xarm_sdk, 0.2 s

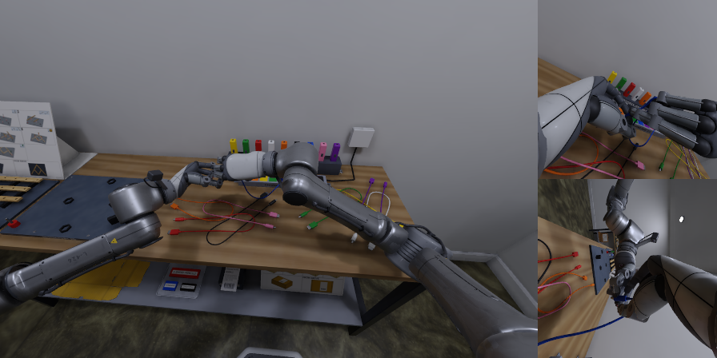R 559 165 184, 59 58 -56, -48 81 33, 13, tips 15 30 134, 17 71 135, 6 47 80, -11 43 71. L 564 176 159, 24 -91 -34, -97 -26 0, 0, tips 18 -42 122, 20 -64 123, 7 -48 68, -11 -47 60. Base. Head 4 42. Camera 138 8 554, 74 5 -67, 7 -100 0
right.set_servo_cartesian([559.1, 164.8, 184.5, 149.5, 49.2, -173.1])
right.set_gripper_position(106)
right.move_thumb(15.1, 29.8, 134.1)
right.move_index(16.6, 71.2, 135.4)
right.move_middle(6.3, 46.7, 80.1)
right.move_ring(-10.7, 43.4, 71.0)
left.set_servo_cartesian([564.1, 175.6, 159.2, 180.0, -70.1, -75.1])
left.set_gripper_position(0)
left.move_thumb(18.4, -42.3, 121.6)
left.move_index(20.2, -63.6, 122.9)
left.move_middle(6.9, -48.3, 68.1)
left.move_ring(-11.3, -47.1, 59.9)
base.move(0.0, 0.0, 0.0)
head.move(4.2, 42.2)

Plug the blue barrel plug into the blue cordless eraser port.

right.set_servo_cartesian([559.1, 164.8, 184.3, 149.6, 49.2, -173.0])
right.move_thumb(15.4, 29.6, 134.1)
right.move_index(16.7, 71.8, 135.3)
right.move_middle(6.2, 46.7, 80.1)
right.move_ring(-10.7, 43.4, 71.6)
left.set_servo_cartesian([564.0, 175.6, 159.3, 180.1, -70.1, -75.2])
left.move_thumb(19.6, -55.8, 115.7)
left.move_index(21.7, -49.8, 116.0)
left.move_middle(6.9, -48.0, 68.7)
left.move_ring(-11.3, -47.2, 59.9)
base.move(0.0, 0.1, 0.0)
